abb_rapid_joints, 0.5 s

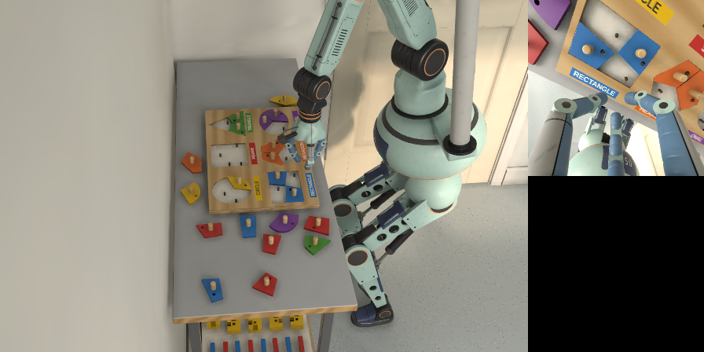R joints -28 15 129 -10 27 126, 298 174 826, 0 0 -100, 1 -100 0, 29, tips 0 -22 146, 20 11 147, -20 11 147. Torso joints 198. Base. Camera 562 1461 1952, -8 -74 -67, -99 10 1
MoveAbsJ [-28.2,14.8,129.1,-10.4,27.1,126.5], vmax, fine, tool0;
g_MoveTo 29.3;
Set_thumb [0.0,-22.4,146.3];
Set_index [19.8,11.3,146.6];
Set_middle [-19.7,11.3,146.6];
Set_torso [197.9];
Set_base [0.0,0.0,0.0];

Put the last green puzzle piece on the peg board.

MoveAbsJ [-28.2,14.7,129.2,-10.5,27.1,126.6], vmax, fine, tool0;
g_MoveTo 29.5;
Set_thumb [0.0,-22.3,146.3];
Set_index [19.5,11.0,146.6];
Set_middle [-19.4,11.8,146.6];
Set_base [-1.1,83.8,-0.2];
